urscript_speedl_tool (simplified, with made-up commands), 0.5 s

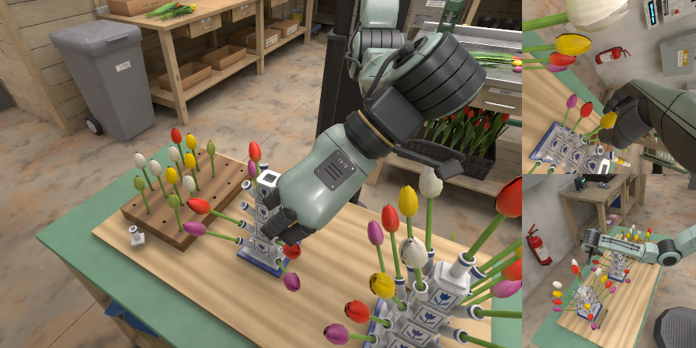R 42 346 300, -30 84 45, -68 15 -72, 32, tips 19 30 149, 30 81 150, 8 82 150, -13 49 77. Camera 1431, -1 66 76, 100 2 0

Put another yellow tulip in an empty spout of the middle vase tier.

speedl(in_tool([-0.001, 0.002, -0.024, 0.00, 0.00, 0.00]), a=5)
rq_move(162)
set_thumb([0.002, -0.010, 0.000])
set_index([0.000, 0.010, 0.000])
set_middle([0.000, 0.010, 0.000])
set_ring([0.000, 0.001, 0.002])
